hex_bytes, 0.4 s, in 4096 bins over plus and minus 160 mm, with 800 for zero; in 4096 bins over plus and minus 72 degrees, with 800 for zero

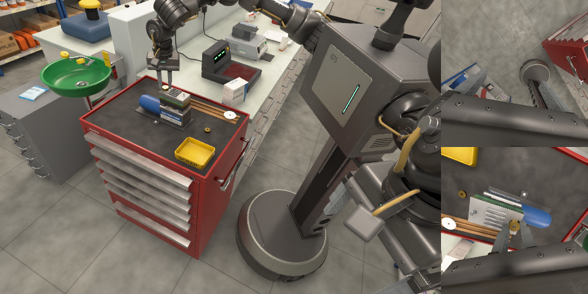R -160 527 821, 0 100 0, -99 0 -10, 23. L 220 320 136, 0 100 0, -21 0 98, 110. Camera 1576, 7 72 69, 100 -10 0

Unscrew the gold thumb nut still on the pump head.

7FD8027FD7FB7FF67DA60800800800800800800000
